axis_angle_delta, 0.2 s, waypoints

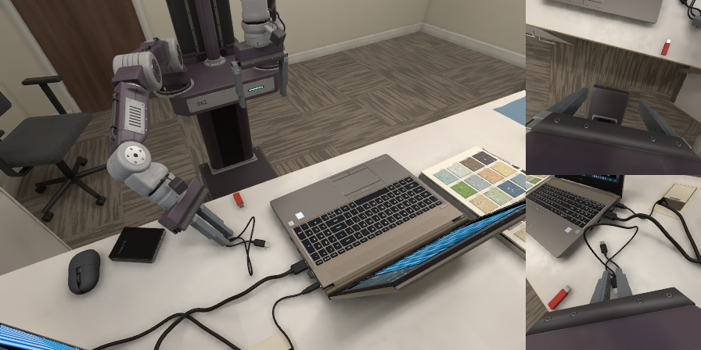R 675 -197 20, 42 49 -77, 76 -65 0, 14. L 406 24 186, 0 0 -100, 0 -100 0, 110. Camera 1038 -205 555, -67 22 -71, 38 92 -8

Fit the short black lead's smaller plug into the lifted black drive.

right gripper: 0.0
left position: 0.0 0.0 0.0; rotation: -0.62 -0.78 -0.01 0.1
